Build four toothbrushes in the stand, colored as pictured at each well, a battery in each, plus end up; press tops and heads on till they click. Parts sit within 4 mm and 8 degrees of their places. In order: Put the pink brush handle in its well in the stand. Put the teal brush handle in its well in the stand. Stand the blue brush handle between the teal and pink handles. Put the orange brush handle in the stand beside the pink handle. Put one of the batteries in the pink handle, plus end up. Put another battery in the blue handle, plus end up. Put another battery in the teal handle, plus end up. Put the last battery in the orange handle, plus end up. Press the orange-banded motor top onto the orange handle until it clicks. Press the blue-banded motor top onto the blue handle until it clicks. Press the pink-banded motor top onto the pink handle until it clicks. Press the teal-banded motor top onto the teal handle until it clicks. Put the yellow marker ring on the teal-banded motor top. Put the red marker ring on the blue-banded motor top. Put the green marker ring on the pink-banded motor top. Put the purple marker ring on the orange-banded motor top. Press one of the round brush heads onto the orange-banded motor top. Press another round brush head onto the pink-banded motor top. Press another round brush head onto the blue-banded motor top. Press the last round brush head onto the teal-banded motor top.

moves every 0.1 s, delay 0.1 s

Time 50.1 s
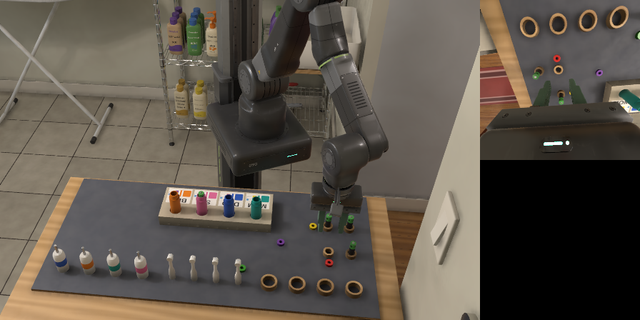C541 R557736454499600500401499510036e542613521

R531510493
R517510497
R506506499
hold
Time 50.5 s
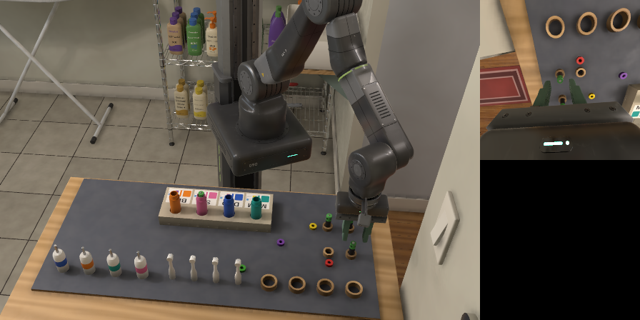C541 R568740451500600500401500510036e550618517

R499500501
hold
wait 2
R498499501
hold
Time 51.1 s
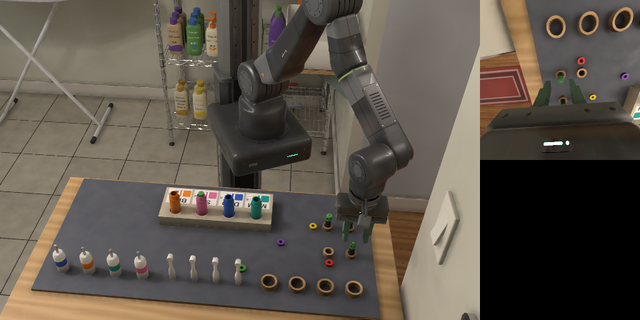C541 R568741451500600500401500510036e550619516

hold
hold
R499506501
R499512501
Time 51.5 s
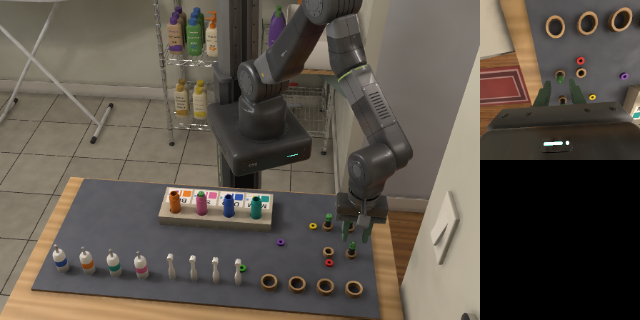C541 R568741451500600500401500510036e550619516

R499511501
R499506501
R499503501
hold
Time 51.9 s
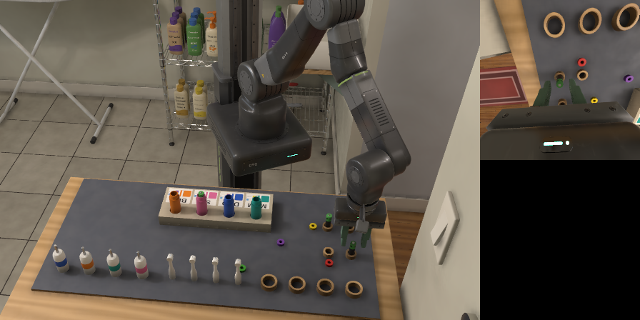C541 R568745451500600500401500510036e551620514

hold
hold
R500499501500500500464
hold
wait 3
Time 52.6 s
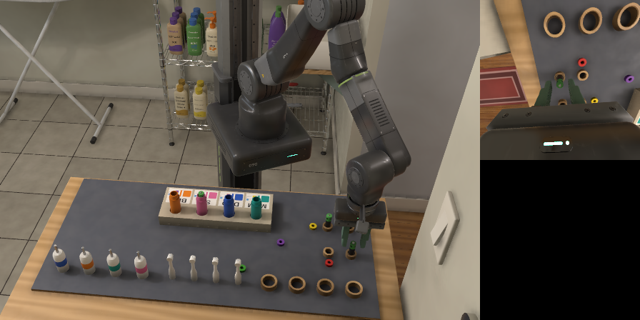C541 R568745451500600500401500510013e551621514

hold
R499493501
R499482501
R494471503
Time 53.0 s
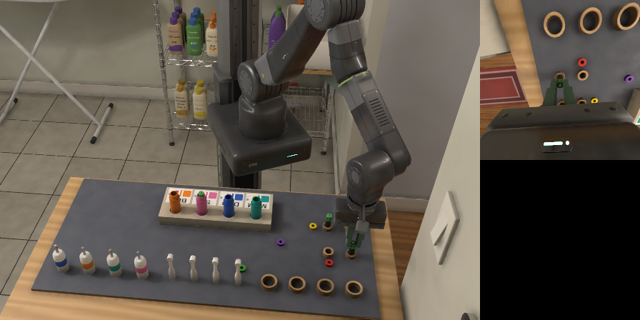C541 R568743451500600500401500510012e550619516

R484462506
R471463511
R458472517
R450482520
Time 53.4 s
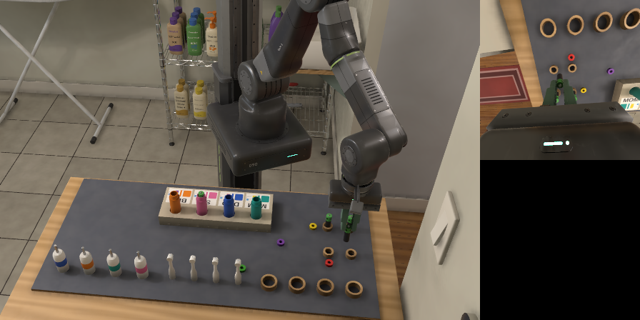C541 R559729454500600500401500510012e541611525

R447488521
R447491521
R447492521
R447492521
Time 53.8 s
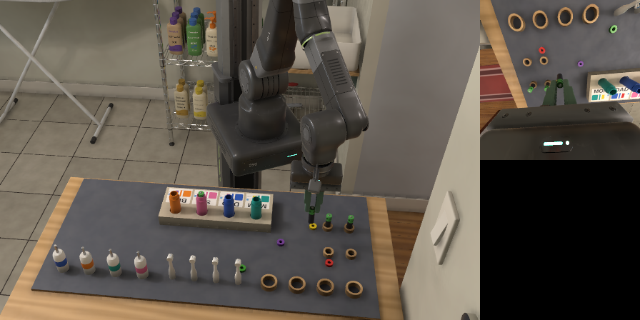C541 R540725462500600500401500510012e532606532

R447491521
R447491521
R447491521
R448492520
